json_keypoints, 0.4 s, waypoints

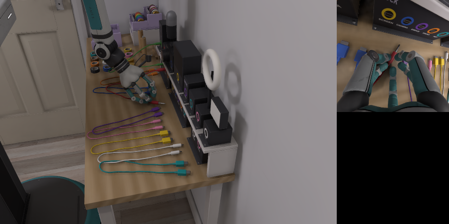R 594 70 34, 55 -27 -79, -63 -75 -19, 25, tips 0 -21 147, 19 -6 146, 12 17 146, -12 17 147, -20 -7 146. Base. Camera 470 -896 682, 16 78 -60, 98 -22 -2
{"arm": {"points": [527.9, 102.4, 128.8, 608.7, 87.4, 38.5, 580.1, 53.4, 29.8], "thumb": [0.0, -20.7, 146.5], "index": [19.3, -6.4, 146.1], "middle": [12.3, 16.6, 146.2], "ring": [-11.8, 16.7, 146.6], "little": [-19.9, -6.7, 146.2]}, "base": [0.0, 0.0, 0.000]}

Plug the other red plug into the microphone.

{"arm": {"points": [533.8, 102.2, 113.7, 613.4, 84.8, 23.0, 585.5, 52.9, 14.9], "thumb": [0.0, -18.7, 146.5], "index": [18.3, -6.4, 146.1], "middle": [11.3, 15.6, 146.2], "ring": [-10.8, 15.7, 146.7], "little": [-19.4, -6.9, 146.4]}}
